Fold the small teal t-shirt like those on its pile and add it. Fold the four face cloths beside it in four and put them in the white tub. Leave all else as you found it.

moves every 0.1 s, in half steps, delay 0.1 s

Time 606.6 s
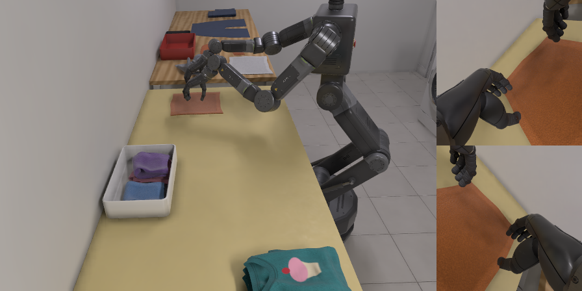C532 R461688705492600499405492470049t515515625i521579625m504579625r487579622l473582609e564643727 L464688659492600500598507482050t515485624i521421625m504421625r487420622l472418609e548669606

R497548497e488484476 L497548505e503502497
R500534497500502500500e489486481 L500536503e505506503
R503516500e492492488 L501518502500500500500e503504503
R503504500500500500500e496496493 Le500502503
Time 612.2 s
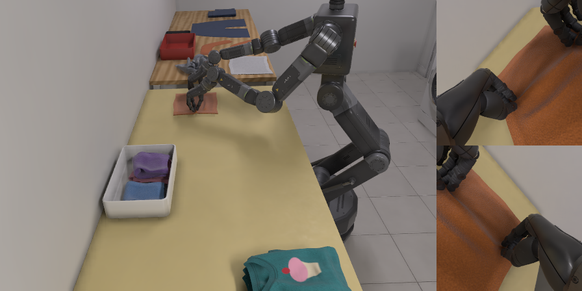C532 R460702704492600499405492470001t516533625i522548625m503549626r487547621l472549609e561638720 L463703660492600500598508482000t515465625i521450626m502451625r487453622l472451609e549670605

hold
hold
R504500502 L503500497
R504490502 L503490497
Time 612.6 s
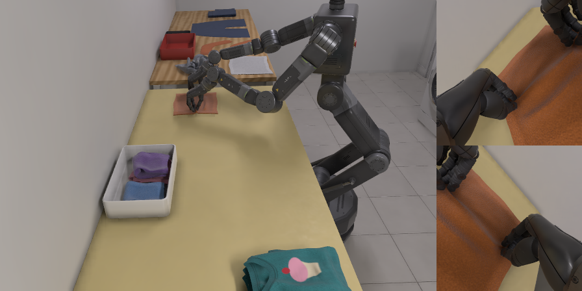C532 R460702704492600500405492470000t516533625i522549625m503549626r487547621l472549609e561638720 L463703660492600500598508482000t515464625i522449626m502450626r487453622l472451609e549671605

R504476502e506502532 L503476500
R506464500e506494537 L504464502m503511494
R507456499e503488537 L506454500
R507454499t504540480e502488530 L506454500
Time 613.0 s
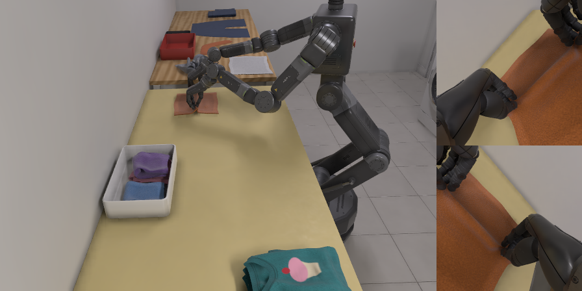C532 R460698704493600500405493470000t516534625i522549625m503548626r487547621l472549609e562639725 L463698660493600500598507482000t516463625i522448626m505451626r487453622l472451609e548670605

R507456499e501490523 L504456502498500501500
R504458499498500501500e501490517 L504460502
R503466500 L503466500
R503476500 L503476500
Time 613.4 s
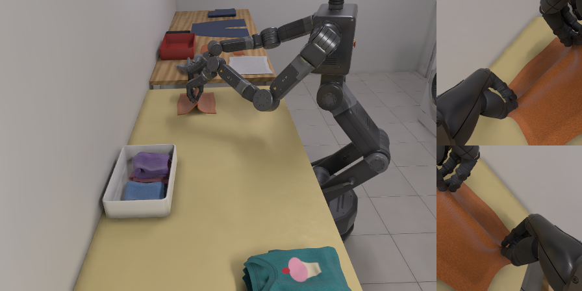C532 R461691704492600500405492470000t516534625i522549625m503548626r487547621l472549609e563637731 L463691660492600499598508482000t518463625i522448626m508450626r487453622l472451609e546668605

R504488499
hold
R503498500
hold
hold
